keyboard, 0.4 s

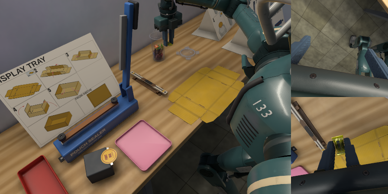R 62 439 774, 0 100 -2, 87 1 50, 19. L -115 461 -18, 0 100 0, 31 0 95, 110. Base. Camera 630, -7 71 70, 100 9 0

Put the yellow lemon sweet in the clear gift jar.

R> a25 r5 w87 e6 x10
